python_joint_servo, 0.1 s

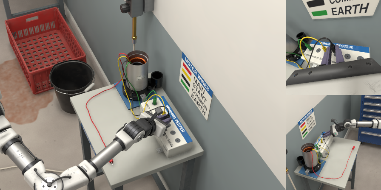R joints 63 74 -88 98 -100 31 -7, 904 5 110, 70 54 -46, 61 -79 0, 14. Torso joints 616. Camera 549 -1136 1547, 15 66 -74, 98 -19 2
arm.servo_j([1.093, 1.288, -1.536, 1.705, -1.742, 0.548, -0.115])
arm.gripper.move(0.014)
torso.move(0.616)

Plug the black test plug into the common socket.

arm.servo_j([1.087, 1.284, -1.541, 1.697, -1.757, 0.542, -0.108])
arm.gripper.move(0.000)
